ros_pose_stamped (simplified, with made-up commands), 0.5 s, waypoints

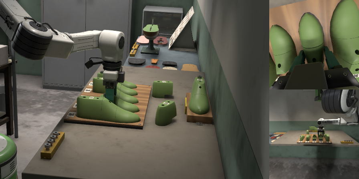R 586 358 42, 1 0 -100, 78 -62 0, 60. Base. Camera 1854 -397 566, -79 53 -31, 55 84 5
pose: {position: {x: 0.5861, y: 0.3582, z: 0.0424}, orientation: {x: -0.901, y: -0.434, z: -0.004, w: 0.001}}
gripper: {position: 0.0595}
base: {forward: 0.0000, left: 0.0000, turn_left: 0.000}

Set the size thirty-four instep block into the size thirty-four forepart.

pose: {position: {x: 0.5861, y: 0.3581, z: 0.0405}, orientation: {x: -0.900, y: -0.437, z: 0.000, w: -0.001}}
gripper: {position: 0.0745}
base: {forward: 0.0001, left: 0.0003, turn_left: 0.000}
